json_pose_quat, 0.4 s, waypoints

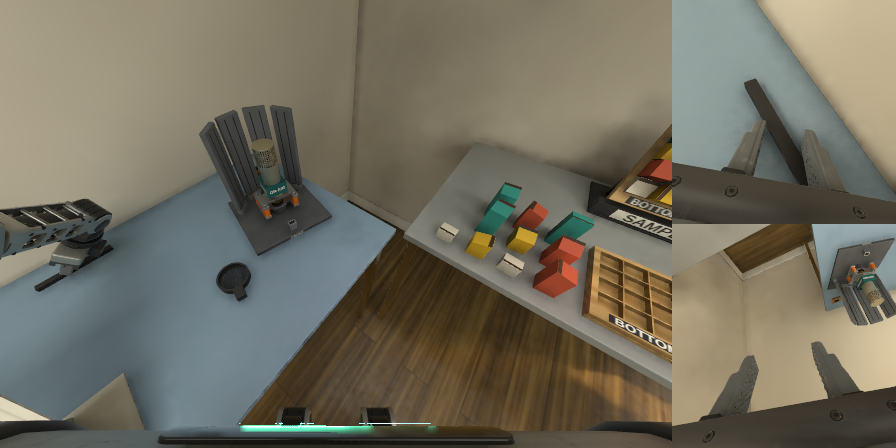R 537 -406 533, 53 46 -71, -64 76 1, 59. L 415 687 25, -14 69 -71, 98 19 0, 40. Base. Head 0 50. Camera 117 0 535, 64 0 -77, 0 -100 0
{"right": {"position": [0.537, -0.406, 0.533], "rotation": [0.352, -0.316, 0.871, 0.136], "gripper": 0.059}, "left": {"position": [0.415, 0.687, 0.025], "rotation": [0.296, -0.588, -0.713, -0.242], "gripper": 0.040}, "base": [0.000, 0.000, 0.000], "head": [0.001, 0.872]}

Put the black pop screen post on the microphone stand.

{"right": {"position": [0.537, -0.407, 0.533], "rotation": [0.354, -0.314, 0.869, 0.142]}, "left": {"position": [0.414, 0.691, 0.016], "rotation": [0.297, -0.584, -0.716, -0.241]}}
